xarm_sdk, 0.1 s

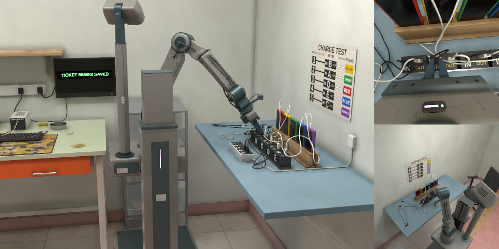R -129 -495 79, -1 -55 -83, -100 1 0, 11. Base. Camera -2159 248 670, 95 -18 -25, -19 -98 0
arm.set_servo_cartesian([-129.2, -494.8, 79.4, 179.8, -33.6, -90.3])
arm.set_gripper_position(83)
base.move(0.0, 0.0, 0.0)

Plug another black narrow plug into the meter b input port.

arm.set_servo_cartesian([-129.5, -495.9, 66.5, 179.9, -32.8, -90.4])
arm.set_gripper_position(0)
